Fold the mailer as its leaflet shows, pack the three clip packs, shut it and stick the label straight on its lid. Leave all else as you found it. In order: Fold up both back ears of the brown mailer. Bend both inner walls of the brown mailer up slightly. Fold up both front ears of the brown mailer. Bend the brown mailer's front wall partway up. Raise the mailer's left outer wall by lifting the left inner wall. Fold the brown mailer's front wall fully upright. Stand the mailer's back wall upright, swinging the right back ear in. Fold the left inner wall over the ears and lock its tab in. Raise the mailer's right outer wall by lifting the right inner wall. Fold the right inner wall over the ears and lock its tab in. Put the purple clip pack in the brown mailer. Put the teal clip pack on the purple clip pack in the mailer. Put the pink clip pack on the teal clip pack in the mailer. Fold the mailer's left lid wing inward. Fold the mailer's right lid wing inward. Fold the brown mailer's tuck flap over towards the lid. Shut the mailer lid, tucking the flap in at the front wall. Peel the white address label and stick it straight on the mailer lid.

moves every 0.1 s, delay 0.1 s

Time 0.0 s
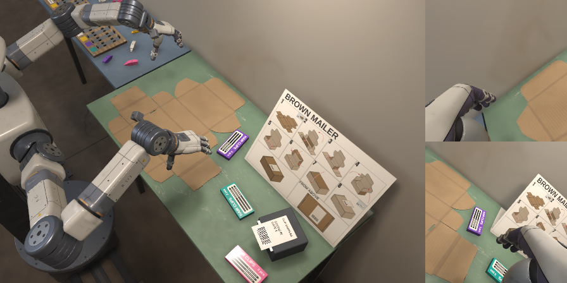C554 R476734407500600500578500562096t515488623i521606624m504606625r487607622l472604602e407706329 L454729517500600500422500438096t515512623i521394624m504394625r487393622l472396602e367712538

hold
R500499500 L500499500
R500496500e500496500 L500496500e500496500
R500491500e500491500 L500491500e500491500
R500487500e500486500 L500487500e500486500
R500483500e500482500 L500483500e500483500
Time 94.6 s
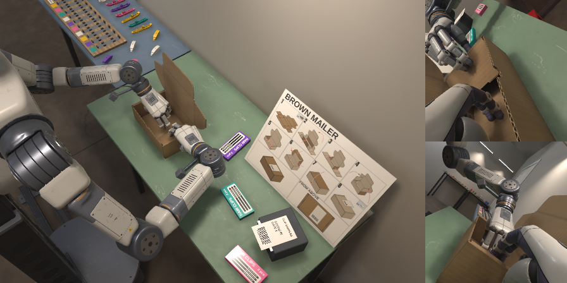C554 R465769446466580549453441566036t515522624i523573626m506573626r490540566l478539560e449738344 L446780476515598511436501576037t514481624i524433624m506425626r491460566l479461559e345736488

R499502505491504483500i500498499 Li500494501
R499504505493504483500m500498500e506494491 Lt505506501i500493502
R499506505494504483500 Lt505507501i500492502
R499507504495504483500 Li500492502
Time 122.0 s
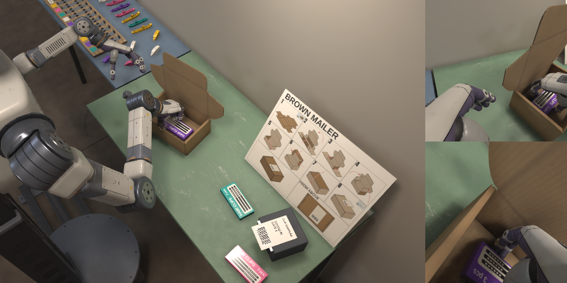C554 R457780475514599490562500578058t515510624i523584625m506584625r490542556l478542551e440741377 L416750511522576439411490455096t515512623i521394624m504394625r488394622l472395602e316733489

Rr500499506l501498505
Rr500500503l500500504
Rr500500502l500499502
Rr500500502l500500502
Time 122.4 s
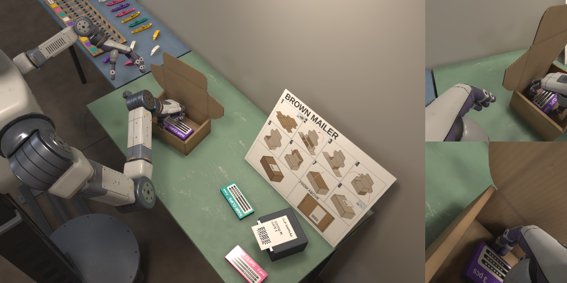C554 R457780475514599490562500578068t515505624i523588625m506588625r490541562l478540556e440741377 L416750511522576439411490455096t515512623i521394624m504394625r488394622l472395602e316733489

R500499500
Rr500500502
R500493500r500500502l500500501e505498501
R500485500
R500475500
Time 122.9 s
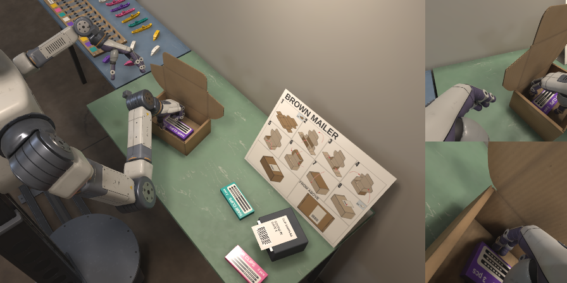C554 R457779475514599490562500578068t515505624i523588625m506588625r490540565l478540558e441741378 L416750511522576439411490455096t515512623i521394624m504394625r488394622l472395602e316734489

R500467500l501500501
R503462496
R509459490500500501500
R520469476502500503500l500499501
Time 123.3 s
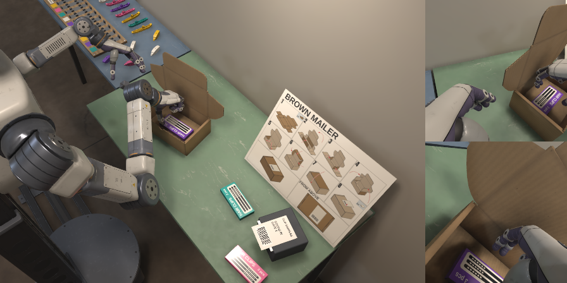C554 R458765474514599490562499578068t515505624i523588625m506588625r490541566l479540559e444739379 L416750511522576439411490455096t515512623i521394624m504394625r488394622l472395602e316734489

R532482462503500505500e521497463
R539490454504500505500
R540492453504500505500
R539493453504501505500
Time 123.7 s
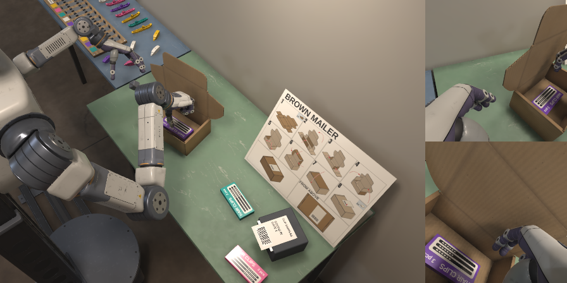C554 R470755460508599494562500578068t515505624i523588625m506588625r490541566l478539560e452737366 L416750511522576439411490455096t515512623i521394624m504394625r488394622l472395602e316733489

R538494454503502504500
R538498452502504504500
R536501451502506503500
R534504451501509501500
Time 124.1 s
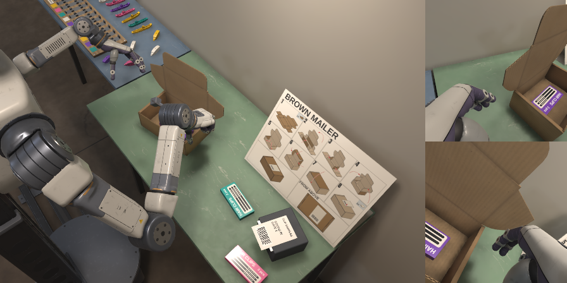C554 R484753442502600499564500577068t515505624i523588625m506588625r490541566l478539560e457734345 L416750511522576439411490455096t515512623i521394624m504394625r488394622l472395602e316733489

R533507450500511500500
R533509450500512500500
R532509450500513500500
R531509452500512500500
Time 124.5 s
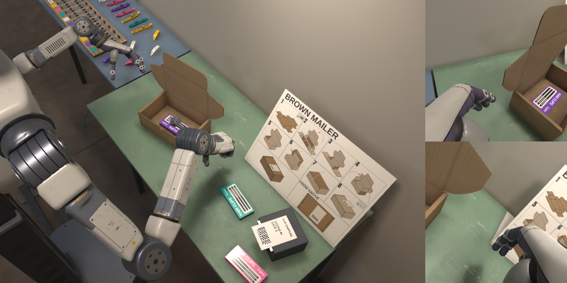C554 R501756418500600500575500566068t515505624i523588625m506588625r490541566l478539560e455729326 L416750511522576439411490455096t515512623i521394624m504394625r488394622l472395602e316734489

R529508455500511500500
R523507465499509500500e496488479
R516505475499507500500e498491486 Le502502498
R509503486
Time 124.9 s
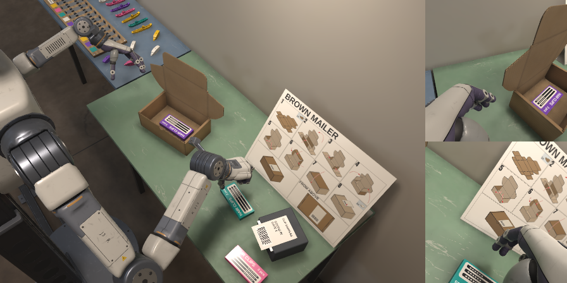C554 R513759399500600500585500553068t515505624i523588625m506588625r490541566l478539560e453723314 L416750511522576439411490455096t515512623i521394624m504394625r488394622l472395602e316733489

R503501495
hold
hold
hold
hold
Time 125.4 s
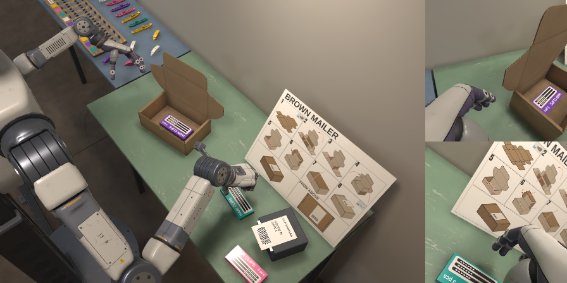C554 R516760396500600500587500550068t515505624i523588625m506588625r490541566l478539560e452722312 L416750511522576439411490455096t515512623i521394624m504394625r488394622l472395602e316734489

hold
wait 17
R501509499
R501520498
R501529497
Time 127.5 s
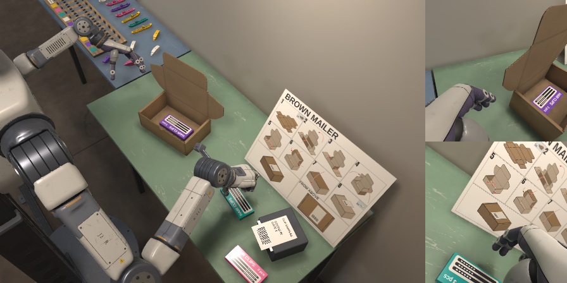C554 R516761396500600500587500550068t515505624i523588625m506588625r490541566l478539560e452722313 L416750511522576439411490455096t515512623i521394624m504394625r488394622l472395602e316734489

R501533498
R501532498
R500527499
R499521500
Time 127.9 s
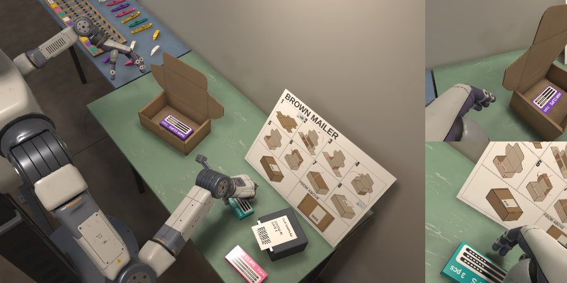C554 R516776394500600500587501550068t515505624i523588625m506588625r490541566l478539560e448726314 L416750511522576439411490455096t515512623i521394624m504394625r488394622l472395602e316734489

R500514500
R500507500
hold
R500500500
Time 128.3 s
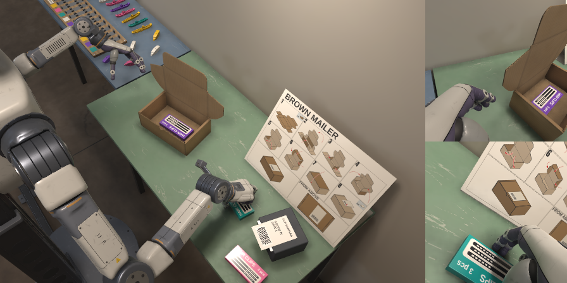C554 R516781394500600500587500550068t515505624i523588625m506588625r490541566l478539560e447728315 L416750511522576439411490455096t515512623i521394624m504394625r488394622l472395602e316734489

hold
Rt500502500i500498500m500498500
Rt500512500i500488500m500488500
hold
Rt500503500i500499500m500499500l500500499
Rt500508499i500498500m500499499r500500498l501501498
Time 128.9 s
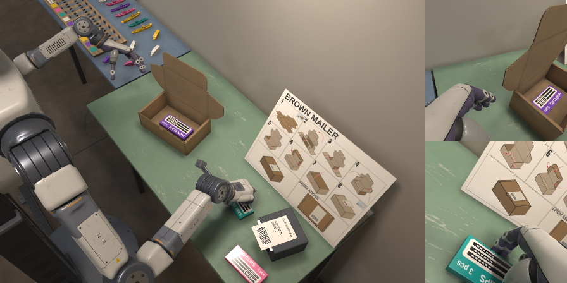C554 R516781394500600500587500550053t515512625i524580626m506580626r490541566l478539560e447728315 L416750511522576439411490455096t515512623i521394624m504394625r488394622l472395602e316734489

Rt501515498i500495499m500495498r500500497l501500497
Rt501516498i499492499m500492498l501501497
Rt501517498i499490499m500490498r500500497
Ri499490499r500500497l501500498
Rl500500498
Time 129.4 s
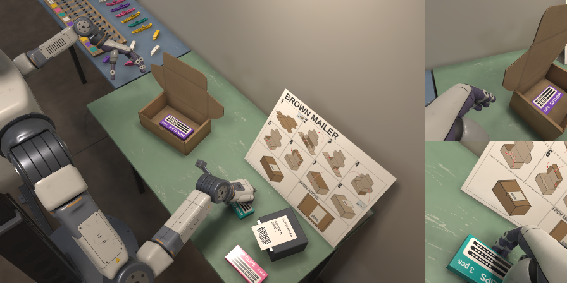C554 R516781394500600500587500550051t515515624i523580625m507580625r490540563l479540557e447728315 L416750511522576439411490455096t515512623i521394624m504394625r488394622l472395602e316734489

Rr500500497l500500498
hold
Rt501518497r500501497l500501498
R500494500
R500485500
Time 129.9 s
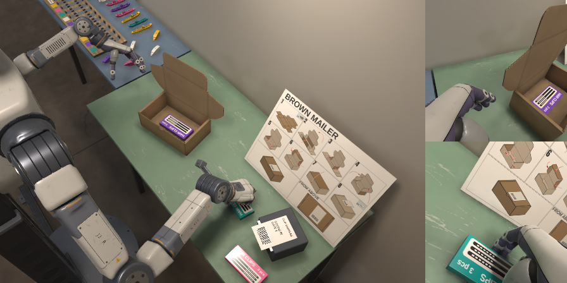C554 R516781394500600500587500550050t515514624i523580625m507580625r490540559l479540554e447728315 L416750511522576439411490455096t515512623i521394624m504394625r488394622l472395602e316734489

R500475500r500501498l500501498
R499466502
R493463513500497500500
R485466529500492500500r499501499
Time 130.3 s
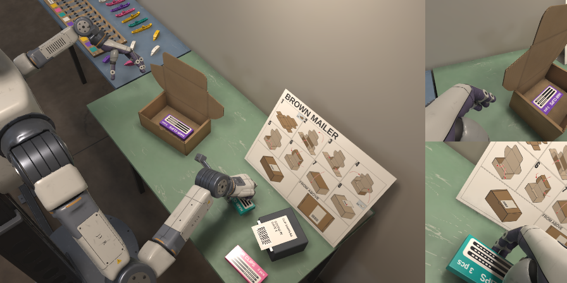C554 R516771395500600500587500550050t515515624i523580625m507580625r490542556l478541551e449725313 L416750511522576439411490455096t515512623i521394624m504394625r488394622l472395602e316734489

R477474542500488500500
R473481550500486500500
R471485554500485500500
R470486554500486500500
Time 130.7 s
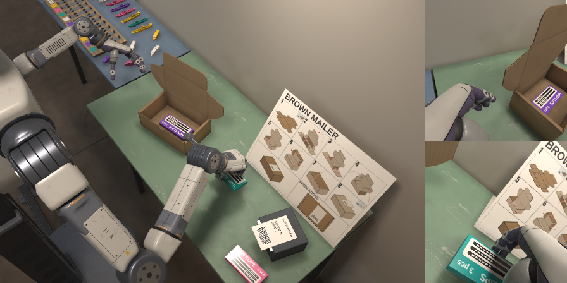C554 R509760408500600500579500561050t515515624i523580625m507580625r490542556l478542551e455726321 L416750511522576439411489455096t515512623i521394624m504394625r488394622l472395602e316734489

R469489552500488501500
R466492551501490501500
R463495550501493500500
R461498548
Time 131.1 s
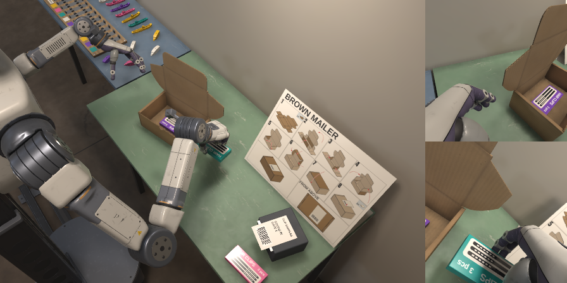C554 R493754434500600500565500576050t515515624i523580625m507580625r490542556l478542551e458731339 L416750511522576439411489455096t515512623i521394624m504394625r488394622l472395602e316734489

R459500547500499500500
R458502547
R460502544
R462502541
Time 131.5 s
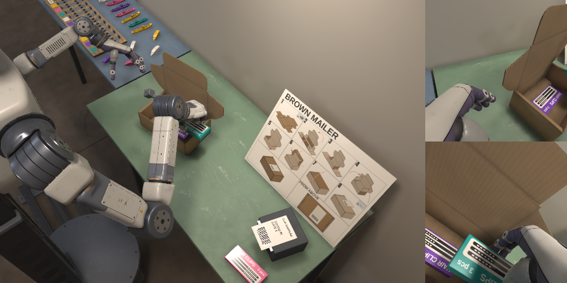C554 R475754455500600500562500578050t515515624i523580625m507580625r490542556l478542551e454737359 L416750511522576439411489455096t515512623i521394624m504394625r488394622l472395602e316734489

R470501533
R477501525e497498522
R487501514e503496511
R496500504
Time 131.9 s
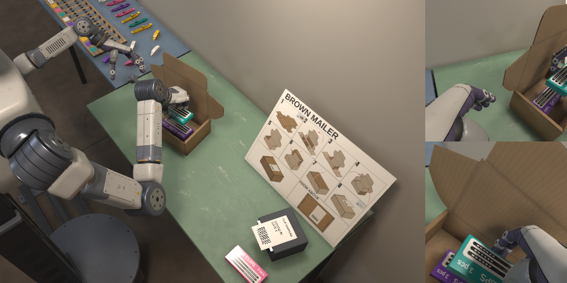C554 R461755470500600500562500578050t515515624i523580625m507580625r490542556l478542551e449738373 L416750511522576439411490455096t515512623i521394624m504394625r488394622l472395602e316734489

hold
hold
hold
R501510501
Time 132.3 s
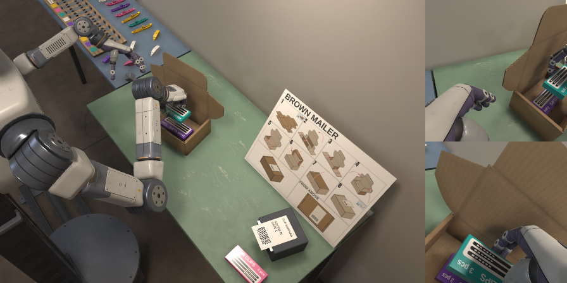C554 R460755471500600500562500578050t515515624i523580625m507580625r490542556l478542551e449737374 L416750511522576439411490455096t515512623i521394624m504394625r488394622l472395602e316734489

R501522501
R502532501
R502537501
R501533501
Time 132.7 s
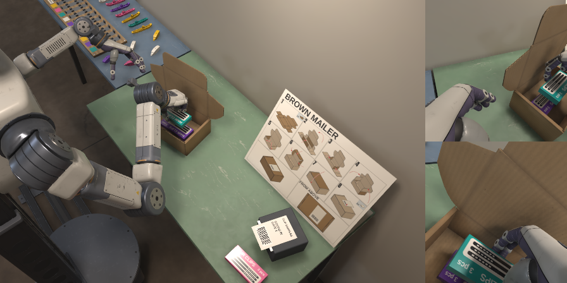C554 R461763471500600500562500578050t515515624i523580625m507580625r490542556l478542551e447739372 L416750511522576439411490455096t515512623i521394624m504394625r488394622l472395602e316734489

R500524500
R500515500
R500511500
R500505500
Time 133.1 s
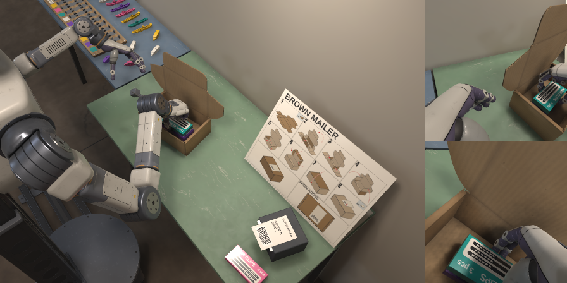C554 R461774471500600500562500578050t515515624i523580625m507580625r490542556l478542551e445741370 L416750511522576439411490455096t515512623i521394624m504394625r488394622l472395602e316734489

hold
hold
R500500500
Rt501516498i500492499m499492499
Rt500507500i500496500m500497500
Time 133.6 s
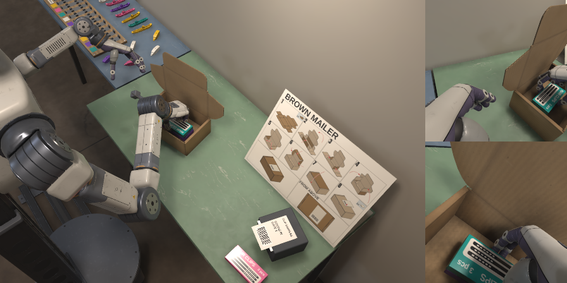C554 R461776471500600500562500578050t515515624i523580625m507580625r490542556l478542551e444741370 L416750511522576439411490455096t515512623i521394624m504394625r488394622l472395602e316734489

Rt500499500i500501500m500501500
Rt500498500i500503500m500503500
Rt500496500i500505500m500504500
Rt500492500i500508500m500508500r500498502l500499501
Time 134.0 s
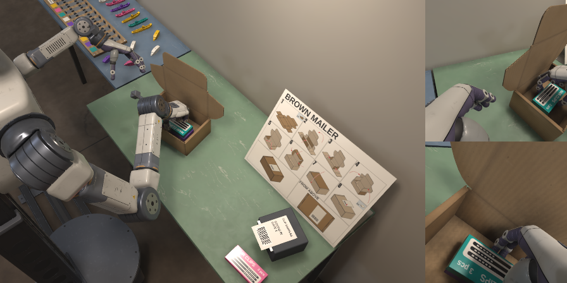C554 R461776471500600500562500578055t515512624i524582625m506582625r490542556l478542551e444741370 L416750511522576439411490455096t515512623i521394624m504394625r488394622l472395602e316734489

Ri500506500m500506500r500498506l501498505
Rt500496500i500503500r500499505l500499504
Rr500500503l500499503
Rr500500502l500500502
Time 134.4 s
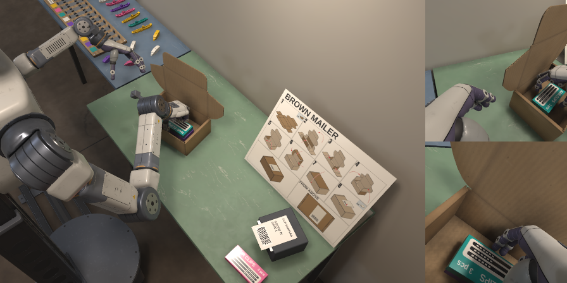C554 R461776471500600500562500578068t515505625i524588625m506589625r490541561l478540555e444741370 L416750511522576439411490455096t515512623i521394624m504394625r488394622l472395602e316734489

R500499500
Rr500500502l501500502
Rr500500502
R500494500r500500502l500500502
R500485500r500500502l500500502
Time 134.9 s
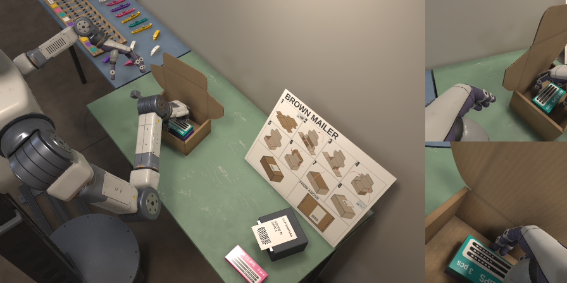C554 R461775471500600500562500578068t515505625i524588625m506589625r490540563l478540557e444741370 L416750511522576439411490455096t515512623i521394624m504394625r488394622l472395602e316734489

R500474500r500500502
R501466499e511493506
R509465488l501499501
R522470473
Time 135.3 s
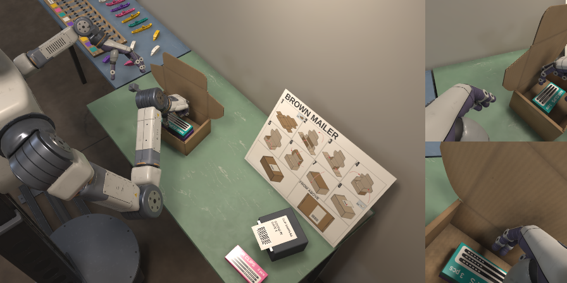C554 R461765471500600500562500578068t515505625i524588625m506589625r490540565l478540559e447739371 L416750511522576439411490455096t515512623i521394624m504394625r488394622l472395602e316734489

R531479461
R537486454
R538491450
R536493449
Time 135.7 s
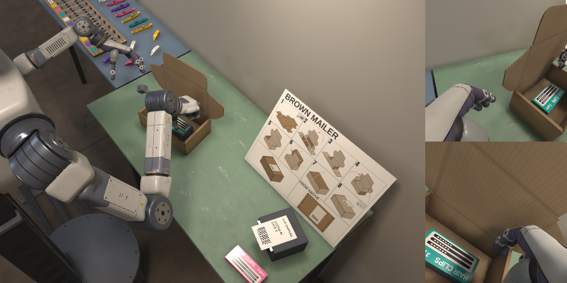C554 R474755456500600500562500578068t515505625i524588625m506589625r490540566l479539560e455736359 L416750511522576439411490455096t515512623i521394624m504394625r488394622l472395602e316734489

R531495447499501499500
R527498443
R521501441499501498500
R517504440499502498500e496474438
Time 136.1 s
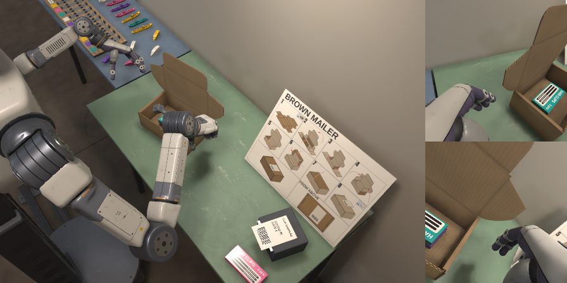C554 R486753436501600500563500578068t515505625i524588625m506589625r490540566l479539560e459730336 L416750511522576439411490455096t515512623i521394624m504394625r488394622l472395602e316734489

R515505440499502498500
R514505440499502497500
R514505439499502497500
R513505441499502498500e483457451
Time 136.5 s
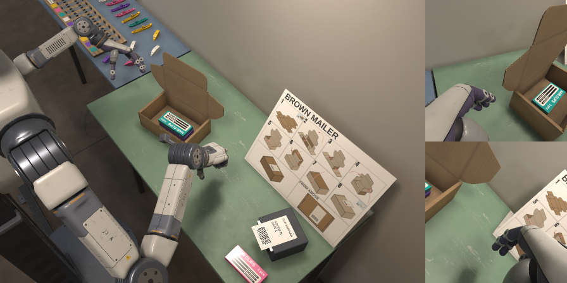C554 R495754406505600498565498576068t515505625i524588625m506589625r490540566l479539560e455716308 L416750511522576439411490455096t515512623i521394624m504394625r488394622l472395602e316734489

R513505442499502498500e473471461
R514506440498502498500e466478466
R514506438498503497500
R514505438498503497500
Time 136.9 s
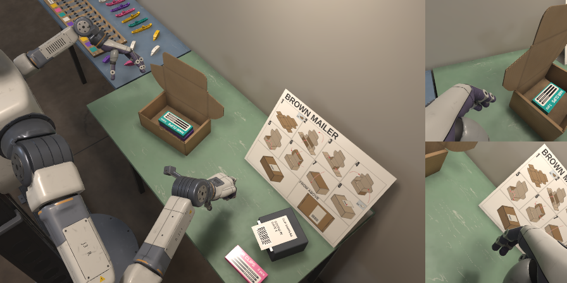C554 R501756380508600497567497574068t515505625i524588625m506589625r490540566l479539560e445702290 L416750511522576439411490455096t515512623i521394624m504394625r488394622l472395602e316734489

R513506440498502498500e465488481
R513505443498502498500e463502489
R511504454499502498500e467513497
R508503465499501498500e475515501
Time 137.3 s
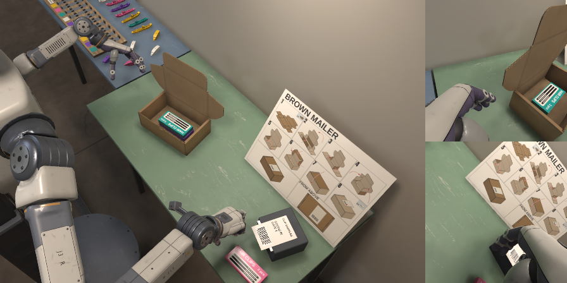C554 R508758355512599495569495572068t515505625i524588625m506589625r490540566l479539560e429697281 L416750511522576439411490455096t515512623i521394624m504394625r488394622l472395602e316734489

R505502479e486510502
hold
hold
hold
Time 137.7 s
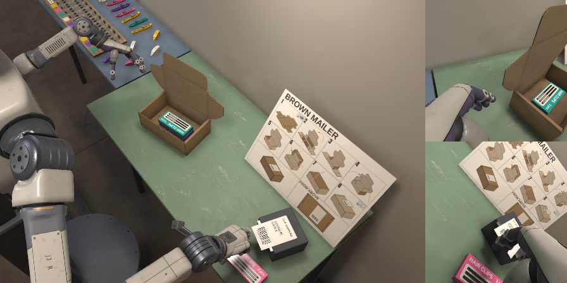C554 R510759344514599495570494572068t515505625i524588625m506589625r490540566l479539560e422701282 L416750511522576439411490455096t515512623i521394624m504394625r488394622l472395602e316734489

hold
hold
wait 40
R500507499500501500500
R500516498500502500500
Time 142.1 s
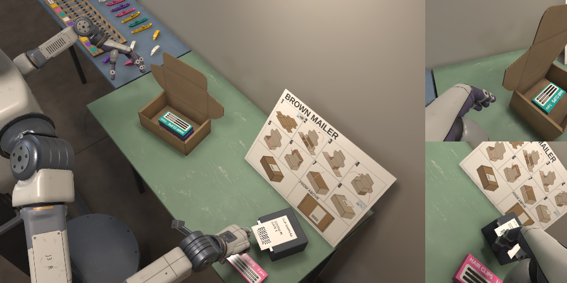C554 R510759345514599494570495572068t515505625i524588625m506589625r490540566l479539560e422701282 L416750511522576439411490455096t515512623i521394624m504394625r488394622l472395602e316734489

R502522499500502500500
R503525501500502500500
R505523504
R507519506500501500500
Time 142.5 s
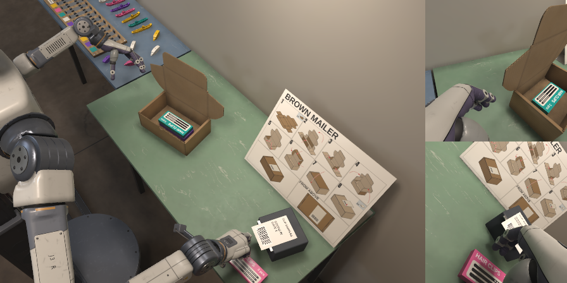C554 R511768344513599494572495570068t515505625i524588625m506589625r490540566l479539560e422705284 L416750511522576439411490455096t515512623i521394624m504394625r488394622l472395602e316734489

R508517507
R507516506
R504514504
R501512502
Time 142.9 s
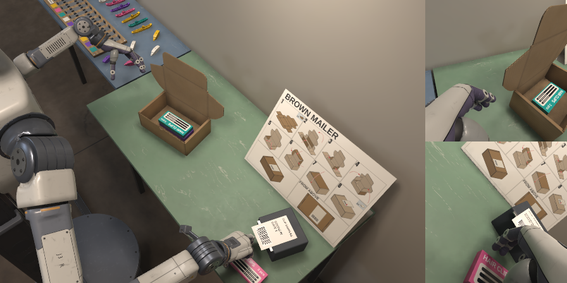C554 R513775347513599494572495569068t515505625i524588625m506589625r490540566l479539560e426710287 L416750511522576439411490455096t515512623i521394624m504394625r488394622l472395602e316734489

R500510500
R500507500
hold
R500501500
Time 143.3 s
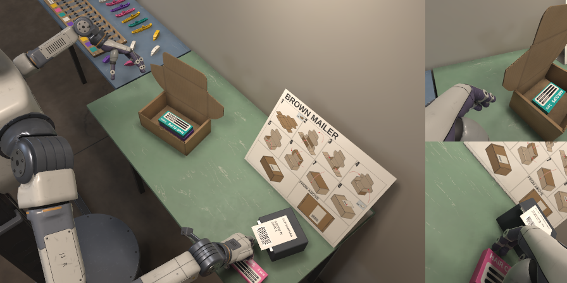C554 R514780347513599494572495569068t515505625i524588625m506589625r490540566l479539560e426712289 L416750511522576439411490455096t515512623i521394624m504394625r488394622l472395602e316734489

hold
hold
Rt500503500i500496500m500496500
Rt500511500i500488500m500488500
Rt500511500
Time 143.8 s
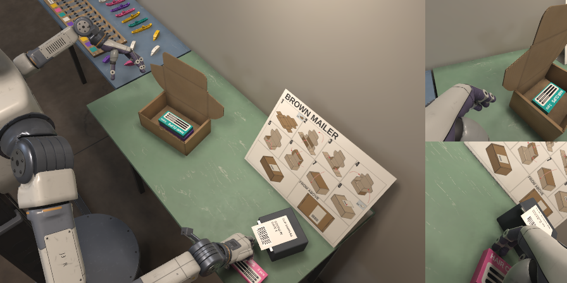C554 R514781347513599494572495569065t515507625i524586625m506587625r490540566l479539560e426712289 L416750511522576439411490455096t515512623i521394624m504394625r488394622l472395602e316734489

Rt500502500i500499500m500499500l500500499
Rt501507499i499498499m500499499r500500499l500501498
Rt501514498i499495499m500496498r500500497l501500497
Rt501517498i499492499m500492498l501500497
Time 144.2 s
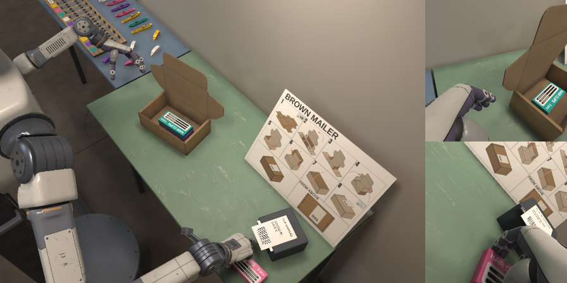C554 R514781347513599494572495569053t515513624i523581625m506581625r490540565l479539559e426712289 L416750511522576439411490455096t515512623i521394624m504394625r488394622l472395602e316734489

Rt501517498i500489500m500490499r500500497l501500497
Ri500489499r500500497
Rl500500498
Rt501518497r500500497l500500498
hold
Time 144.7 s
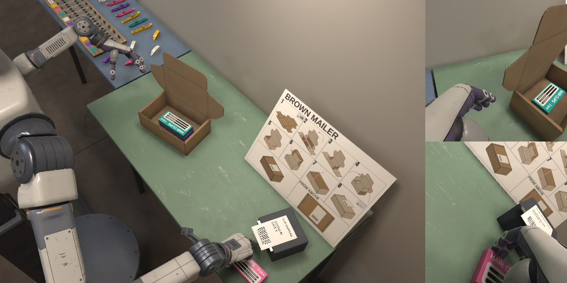C554 R514781347513599494572495569050t515514624i524579625m507579625r490540561l479539555e426712289 L416750511522576439411490455096t515512623i521394624m504394625r488394622l472395602e316734489

Rm499492498r500501497l500501498
R500496500
R500490500
R496482497i499491499r500501498l500501499
R492475493
